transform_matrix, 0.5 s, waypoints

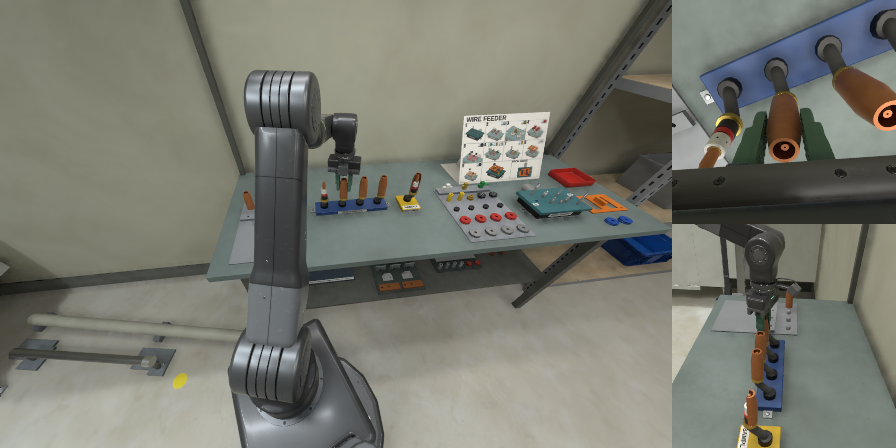R 495 -408 124, 0 1 -100, -63 -77 0, 31. Base. Camera -97 -42 619, 62 -35 -70, -49 -87 0
matrix: 0.774 -0.634 -0.002 0.495 -0.633 -0.774 0.006 -0.408 -0.005 -0.003 -1.000 0.124; gripper: 0.031
base: 0.000 0.000 0.000

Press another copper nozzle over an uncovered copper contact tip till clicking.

matrix: 0.772 -0.635 -0.004 0.495 -0.635 -0.772 0.006 -0.408 -0.007 -0.002 -1.000 0.126; gripper: 0.043
base: 0.000 -0.001 0.000
